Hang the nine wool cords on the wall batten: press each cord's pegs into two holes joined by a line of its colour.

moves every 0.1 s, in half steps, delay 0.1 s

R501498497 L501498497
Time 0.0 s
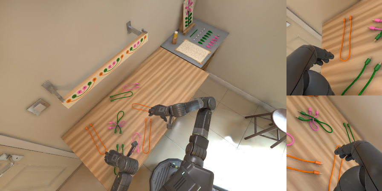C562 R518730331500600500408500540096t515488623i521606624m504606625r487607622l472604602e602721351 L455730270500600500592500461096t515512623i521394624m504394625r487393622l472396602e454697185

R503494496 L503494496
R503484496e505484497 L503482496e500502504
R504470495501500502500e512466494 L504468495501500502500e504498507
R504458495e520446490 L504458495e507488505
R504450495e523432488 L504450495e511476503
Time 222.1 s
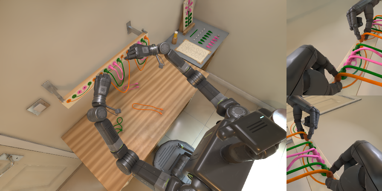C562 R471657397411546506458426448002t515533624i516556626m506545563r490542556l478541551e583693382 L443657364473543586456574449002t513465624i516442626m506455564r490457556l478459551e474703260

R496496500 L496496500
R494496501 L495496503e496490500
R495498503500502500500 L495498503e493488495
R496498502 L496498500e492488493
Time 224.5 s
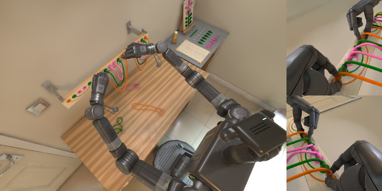C562 R468657400411546506458425448001t517534624i516556626m506545563r490543556l478541551e578690381 L439658366473543586456574450000t514464624i517442626m506455563r490457556l478459551e473698261

R493504508t500513496i502486495 L493502504t501486496i501514495r500500499
R494502505t499500500i500499500 L495502503t500501500i500501500r500501500
R497502504t500499500i500501500 L496500502t500501500i500499500
R500500500t499498500i500501500 L498500501t500502500i500499500
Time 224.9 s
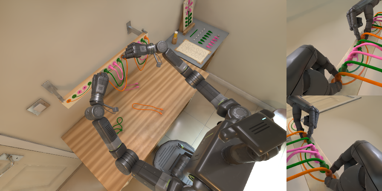C562 R468657400411546507458425449003t517533624i516558627m506545563r490543556l478541551e578690381 L439658366473543586456574450003t513465624i516441627m506455563r490457556l478459551e473699261

R511498490t500498500i500502500 L510498493t500502500i500499499
R524496476t500497500 L525494478t500503500i500498499
R538494465t499496500i499506499m500499504r500498503l500499502 L540494464t501504500i499496499m500501504r500501502l500500502
R549496459t499499500i499505498r500497504l500498505e550520514 L547496455r500502506l500501503
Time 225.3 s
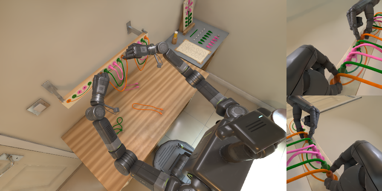C562 R470657399411546507457426449007t517531624i516560627m506545563r490543556l478541551e581692382 L441658365473543586456574449006t513468624i516438626m506455563r490458556l478459551e473700260

R544504468t499500500i500503499m500499508r500498507e547518512 L537504458499502498500t501501500i499498500m500501508r500500505l501502506
R531516486t499501500m500500505 L517512468495506496500t501500500i500501500m500500505r500501503
R515520503499498498500i500499500m500501504r500500504l501500502 L497516481495508494500i500501500m500500504r500500502l500500503
R503516510498498496500m500500502 L486512494495508494500m500500502r500500502l500500502
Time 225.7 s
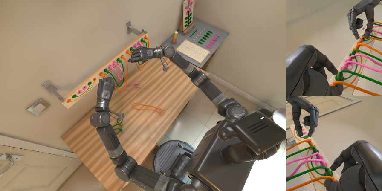C562 R478659394411546507457426449009t516530624i516564625m506544570r490540563l478539556e590696384 L448659358475545586456574449009t514470624i516436626m507456570r490459562l479461557e472706253

R493508513m500500502r500500502l500500502 L483506502495508496500m500500502r500500503l500500502
R488502511m500500502r500500502l500500502 L484500508498504496500m500500502
R486498512m500500502 L486498512m500500502r500500502
R484496513 L484498513m500500502r500500502
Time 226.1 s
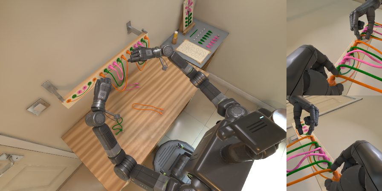C562 R476661397412547506457426449009t515530624i515564625m506544573r490540566l478539559e589696384 L444661359480548586457574449009t515470624i516436626m507456572r490459565l479461559e472704254

R486496512500500500500m500500501 L486496512
R488496508 L488496508r500501501
R489498513 L484498508i499500500
R484500517i499502501 L480500510i498499500
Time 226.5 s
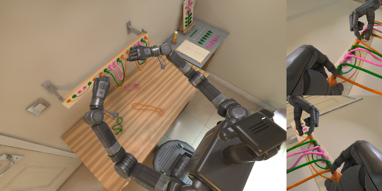C562 R474660398412547505457426448007t515530624i516561625m507544574r490540566l478539559e585695383 L443660361481547586456574449008t515470624i516438625m507457574r490460566l479460559e472701257

R481504519i498504501 L476504515
R478508523 L471508517i498496501
R477510525i497507502 L469512518
R477508525i497508502 L468512517i497495501
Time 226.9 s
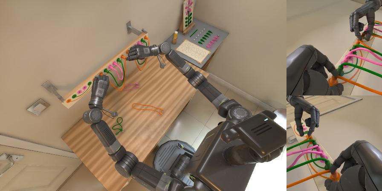C562 R473660399412547505458426448006t515530624i517559624m507544574r490540566l478539559e582694382 L441660362481547586456574450007t515470624i516439625m507456574r490460566l479460559e472699259

R478508523i496509503 Li497496501
Ri496510503 L474510511
Ri495511503
Ri496509501 Li497496501
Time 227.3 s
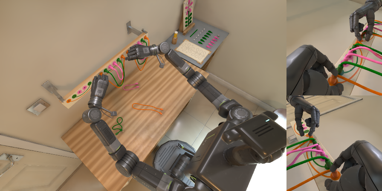C562 R473660400412547504458426448007t515530624i516561625m507544574r490540566l478539559e580693381 L441660362482547587455574450008t515470624i516437625m507456574r490460566l479460559e472698260

R483506520i495510501
Ri495511501
Li496496501
Ri495511501
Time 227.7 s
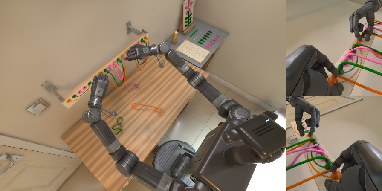C562 R472661400412547504458426448007t515530624i516561625m507544574r490540566l478539559e580693381 L441660362482547587455574451008t515470624i516437625m507456574r490460566l479460559e472698260

hold
Ri494512501 Li496495501
Ri494512502
hold
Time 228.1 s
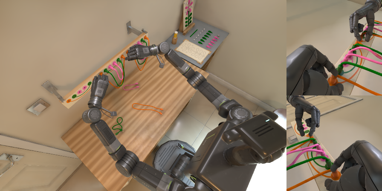C562 R472661400412547504458426447008t515530624i516562625m507544574r490540566l478539559e580693381 L441660362482547587455574451008t515470624i515437626m507456574r490460566l479460559e472698260

hold
Ri494513502
hold
Li496494500
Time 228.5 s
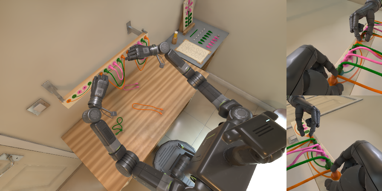C562 R473661400412547504458426447008t515530624i515562625m507544574r490540566l478539559e580693381 L441660362482547587455574451008t515470624i515437626m507456574r490460566l479460559e472698260

Ri494514501
hold
hold
Ri494514502
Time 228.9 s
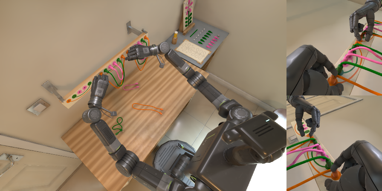C562 R473661400412547504458426447008t515530624i515562625m507544574r490540566l478539559e580693381 L441660362482547587455574451008t515470624i515437625m507456574r490460566l479460559e472698260

hold
hold
Ri494515501
hold
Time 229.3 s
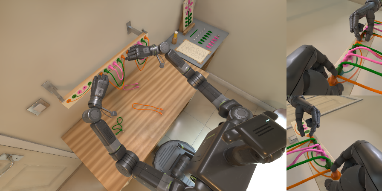C562 R473661400412547504458426447008t515530624i515562625m507544574r490540566l478539559e580693381 L441660363482547587455574451008t515470624i515437625m507456574r490460566l479460559e472698260

Li495494502
hold
hold
hold
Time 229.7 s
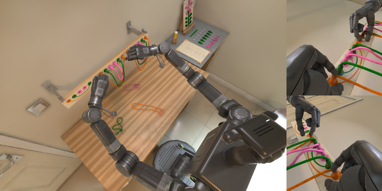C562 R473661400412547504458426447008t515530624i515563625m507544574r490540566l478539559e580693381 L441660362482547587455574451008t515470624i515437626m507456574r490460566l479460559e472698260

Ri494515502 Li495493501
hold
Ri493515502
Li496494500
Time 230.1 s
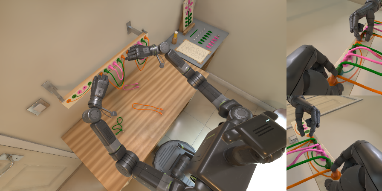C562 R473661400412547504458426447008t515530624i515563625m507544574r490540566l478539559e580693381 L441660362482547587455574451008t515470624i515437626m507456574r490460566l479460559e472698260

Ri493516502
hold
hold
Li496494500
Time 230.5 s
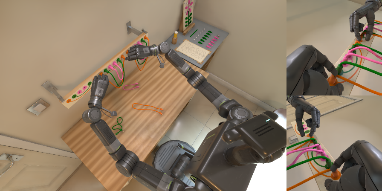C562 R473661400412547504458426447008t515530624i515563626m507544574r490540566l478539559e580693381 L441660363482547587455574450008t515470624i515436626m507456574r490460566l479460559e472698260

hold
Ri494516500
Li496495501
hold
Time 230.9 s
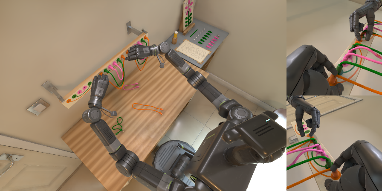C562 R473661400412547504458426447008t515530624i515563626m507544574r490540566l478539559e580693381 L441660363482547586455574450009t515470624i515436625m507456574r490460566l479460559e472698260

hold
hold
hold
R482502518t500499500i493517501 L475508508t500502500i496494501
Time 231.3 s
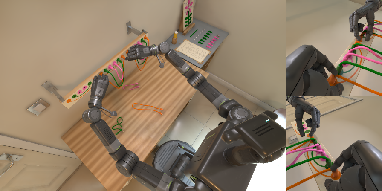C562 R473661400412547504458426447008t515530624i515564625m507544574r490540566l478539559e580693381 L441660363482547587455574450009t515470624i515436625m507456574r490460566l479460559e472698260

R491500509t500494500i493523500 L488502504t500505500i495490501
R504494498i493523499 L502496495i495489500
R527490486i494523499 L513492477i495488500
R551490476496504500500e570518518 L521492458497496499500i495487501
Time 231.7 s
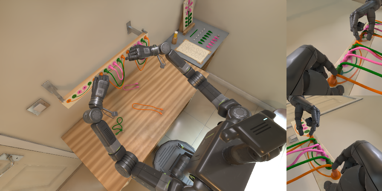C562 R474661399412548505457426448016t515525624i515569625m507544574r490540566l478539559e582694382 L442660362481547586456574449013t515474624i515435625m507456574r490460566l479460559e472700259

R579500461487504500500i497506500e597530517 L536496430494490501500
R601518452475508499500i502487501e618540511 L546508411488480502500i500503500
R598540449466510500500i503483500e622546500 L539530410484474504500i501508499
R578564455463512499500i502487500 L519554425481472503500
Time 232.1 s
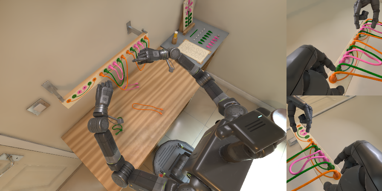C562 R490663393412548504455421459022t515524624i513579626m507544574r490540566l478539559e601700386 L448662348472552581461571441019t515475624i514425626m507456574r490460566l479460559e470706246

R555584462461512498500 L498578440479470502500i501505499
R542586469461514498500 L489584452479470502500
R535582473462514497500 L486584455479472502500
R534574474466514495500 L488578459481472503500
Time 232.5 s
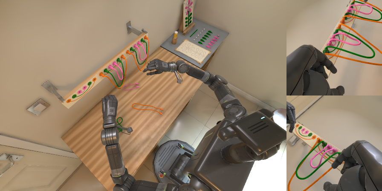C562 R501680386413550499451414487018t515524624i515570626m507544574r490540566l478539559e623707383 L447678336456562565474560425016t515475624i515431625m507457574r490460566l479460559e471713232

R533568472468514494500e551520476 L489576461481472503500
R530566471467514492500 L485580463481472503500
R526566475466516491500 L483584464479472504500
R526566480465518489500 L480588465479472504500
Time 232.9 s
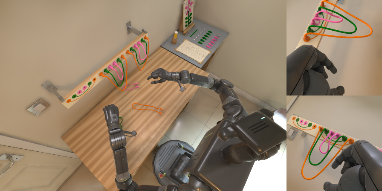C562 R508694381415553495447416511018t515524624i515570626m507544574r490540566l478539559e634712378 L444694328444568547489549414016t515475624i515431625m507457574r490460566l479460559e474719225

R527564482466518486500 L478590466479470504500
R525562483464516483500 L478592466479468504500
R523556484464516483500 L477594469479468504500
R519552485466514482500 L475594473477470503500
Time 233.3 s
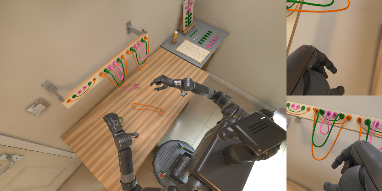C562 R513707377420560491442428537018t515524624i515570626m507544574r490540566l478539559e635729364 L439713320434572524506537407016t515475624i515431625m507457574r490460566l479460559e479726221

R517548485467514479500 L472594476477470503500
R515544485467512479500 L469594480479468504500
R512538489465510480500 L465594489479468504500
R512532492465508480500 L458594497479470504500
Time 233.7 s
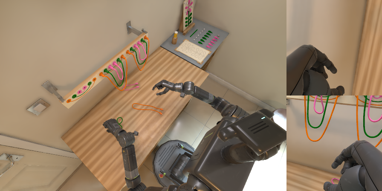C562 R517717374428567483438448558018t515524624i515570626m507544574r490540566l478539559e634736356 L433732315431572498526523406016t515475624i515431625m507457574r490460566l479460559e485732222

R510526493464508478500 L450586512479470504500
R508524494466508477500 L441578530479470504500
R505518497466506477500 L442566544479472504500
R503512501465506480500 L447552546484476504500
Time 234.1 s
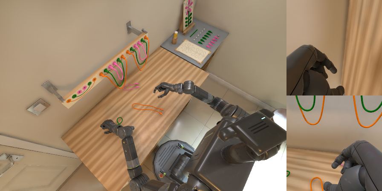C562 R519723372437572470435474572018t515524624i515570626m507544574r490540566l478539559e632737356 L423750317432569473546510412016t515475624i515431625m507457574r490460566l479460559e489735233

R501506502467506484500 L458536540490484503500
R502502499472504485500 L469522527
R501498497481502490500 L481512516
hold
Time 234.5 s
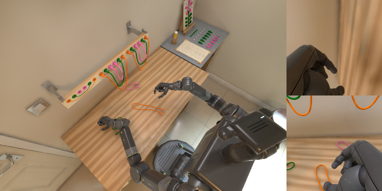C562 R520725372444571456436497577018t515524624i515570626m507544574r490540566l478539559e627735360 L415757324435565462554505416016t515475624i515431625m507457574r490460566l479460559e489730249

hold
L501496497500500500500
hold
L499498498
B500499500
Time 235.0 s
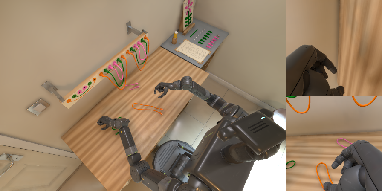C562 R520725372445570455436500577018t515524624i515570626m507544574r490540566l478539559e626735360 L414757324435565462554505416016t515475624i515431625m507457574r490460566l479460559e489730250

B501492496
B501480490
B502466483
B503455478
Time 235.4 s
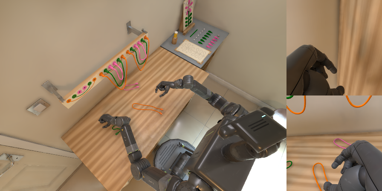C562 R524724377445571456438500578018t515524624i515570626m507544574r490540566l478539559e630735363 L417758331434566464552505415016t515475624i515431625m507457574r490460566l479460559e491730254

B503448475
B503448475
B503453477
B502462482
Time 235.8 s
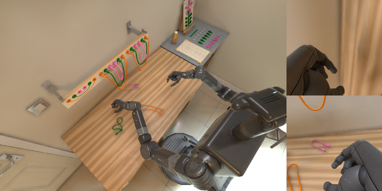C562 R548725400441570460444500583018t515524624i515570626m507544574r490540566l478539559e650735376 L438757362431565468545505411016t515475624i515431625m507457574r490460566l479460559e504730278

B501474487
B501488494
B501492495
B503484491
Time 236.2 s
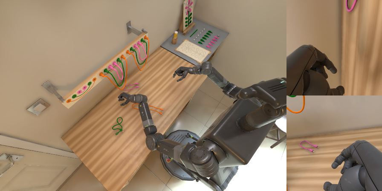C562 R558725408440570462446500584018t515524624i515570626m507544574r490540566l478539559e661735383 L447757374430565471543505410016t515475624i515431625m507457574r490460566l479460559e511730290

B506469484
R513502511 B509457478
R514502513498500501500 B510449474
L508496507 B510448474
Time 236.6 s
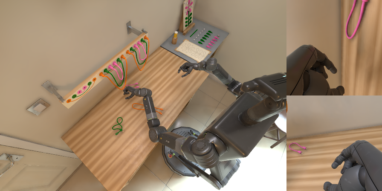C562 R572725422438571466451500587018t515524624i515570626m507544574r490540566l478539559e673735390 L460757393429566475538505407016t515475624i515431625m507457574r490460566l479460559e519730304

B509452476
B507461480
B505473485
B502487492
